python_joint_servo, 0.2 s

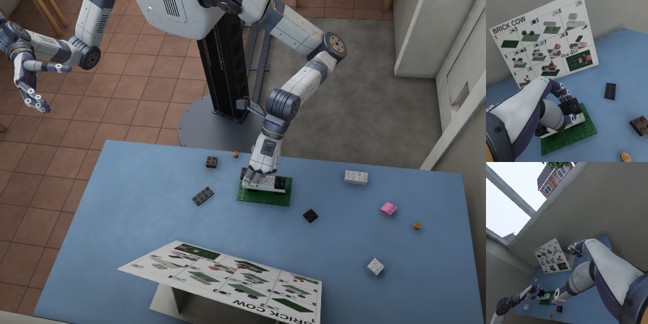R joints 36 18 -8 112 75 -72 60, 538 -48 341, -19 96 -19, 98 19 -3, 96, tips 15 -12 123, 21 106 124, 4 106 125, -13 107 122, -28 104 102. L joints -26 48 35 121 57 -62 29, 435 448 97, 19 -29 -94, -94 -33 -9, 26, tips 15 -26 124, 23 -67 125, 5 -67 125, -10 -42 56, -22 -42 51. Torso joints 615. Base. Camera 838 742 1002, -40 -31 -86, -48 87 -9
right.servo_j([0.625, 0.309, -0.132, 1.949, 1.311, -1.253, 1.040])
right.gripper.move(0.096)
right.move_thumb(0.015, -0.012, 0.123)
right.move_index(0.021, 0.106, 0.124)
right.move_middle(0.004, 0.106, 0.125)
right.move_ring(-0.013, 0.107, 0.122)
right.move_little(-0.028, 0.104, 0.102)
left.servo_j([-0.461, 0.846, 0.604, 2.108, 1.003, -1.088, 0.504])
left.gripper.move(0.026)
left.move_thumb(0.015, -0.026, 0.124)
left.move_index(0.023, -0.067, 0.125)
left.move_middle(0.005, -0.067, 0.125)
left.move_ring(-0.010, -0.042, 0.056)
left.move_little(-0.022, -0.042, 0.051)
torso.move(0.615)
base.move(0.000, 0.000, 0.000)

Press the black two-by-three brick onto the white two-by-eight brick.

left.servo_j([-0.462, 0.836, 0.579, 2.083, 1.009, -1.068, 0.480])
left.gripper.move(0.011)
left.move_thumb(0.018, -0.055, 0.113)
left.move_index(0.022, -0.052, 0.120)
left.move_middle(0.005, -0.052, 0.119)
left.move_ring(-0.011, -0.043, 0.056)
